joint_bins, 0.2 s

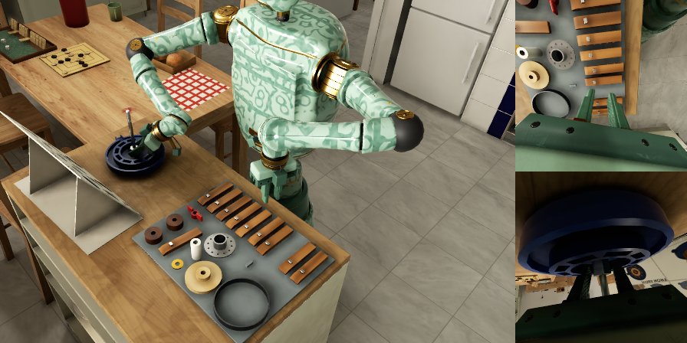R joints 82 34 -114 112 81 -132 7, 463 -264 45, 48 -60 -64, 77 64 -1, 37. L joints 117 67 -113 123 -115 99 -84, 383 300 180, 0 -1 -100, -95 32 0, 24. Torso joints 380. Base. Camera 1035 870 1033, -54 -52 -66, -71 70 4

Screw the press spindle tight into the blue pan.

130 116 129 110 160 114 154 87 128 128 128 128 128 128 128 56 128 128 128 128
